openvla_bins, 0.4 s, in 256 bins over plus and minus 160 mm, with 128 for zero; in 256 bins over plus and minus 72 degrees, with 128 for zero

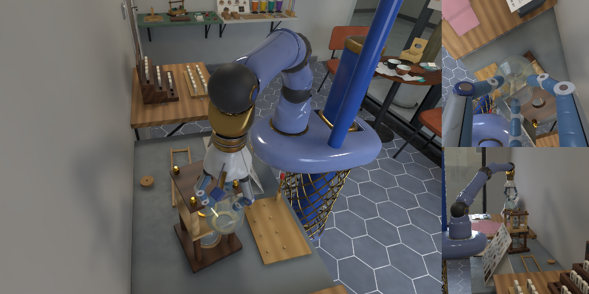R 10 107 532, -3 77 64, -74 -44 50, 45, tips 0 -29 146, 27 15 146, -27 16 146. Base. Camera 815, 2 -77 -64

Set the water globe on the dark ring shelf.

101 58 147 128 128 128 54 128 128 128 128 128 128 128 128 128 128 128 128
